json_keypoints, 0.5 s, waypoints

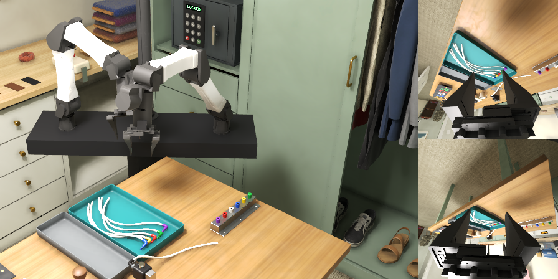R 265 -33 123, 51 6 -86, -8 100 3, 75. L 451 33 171, 36 -4 -93, -7 100 -7, 60. Camera 1878 222 1056, -86 1 -50, 0 100 2
{"right": {"points": [204.1, -41.0, 226.2, 268.9, -80.6, 121.9, 261.4, 14.1, 124.5]}, "left": {"points": [407.5, 38.1, 283.3, 447.7, 72.9, 168.6, 453.3, -6.2, 174.1]}}

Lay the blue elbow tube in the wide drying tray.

{"right": {"points": [204.3, -41.0, 226.2, 269.0, -80.6, 121.8, 261.5, 14.1, 124.5]}, "left": {"points": [402.0, 37.6, 287.7, 441.6, 72.5, 172.8, 445.2, -6.7, 177.4]}}
